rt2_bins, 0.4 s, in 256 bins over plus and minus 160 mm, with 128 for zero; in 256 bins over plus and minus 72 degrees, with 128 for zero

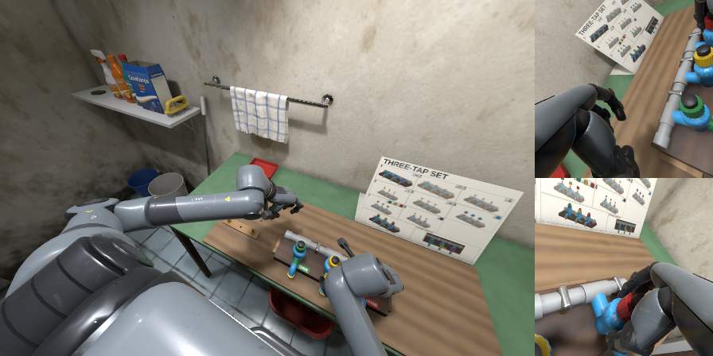R 413 -150 105, 0 0 -100, 62 -78 0, 49, tips 17 14 123, 26 79 125, 6 79 124, -13 41 66. L 465 162 180, 1 0 -100, -81 58 0, 22, tips 17 -20 108, 26 -73 109, 6 -44 75, -13 -40 66. Base. Camera 121 39 701, 63 35 -69, 48 -88 0

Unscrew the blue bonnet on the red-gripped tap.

0 128 128 128 128 128 132 152 128 131 128 128 125 128 128 124 128 128 128 128 128 128 128 128 128 128 197 128 128 128 128 128 128 128 128 128 128 128 128 128 128 128
